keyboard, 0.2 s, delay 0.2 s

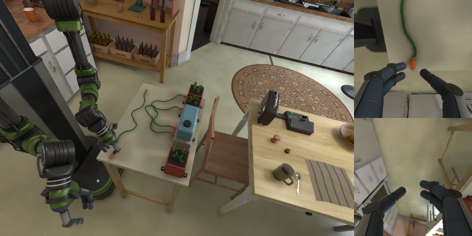R -242 685 107, 30 92 -26, 12 23 96, 29, tips 0 -23 146, 12 22 147, -12 22 147. L -249 810 411, -3 100 -6, 93 1 -37, 29, tips 0 23 146, 12 -22 147, -12 -23 147. Base. Camera 877, 9 77 63, 99 -12 0

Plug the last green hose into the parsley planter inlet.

L> f15 q1
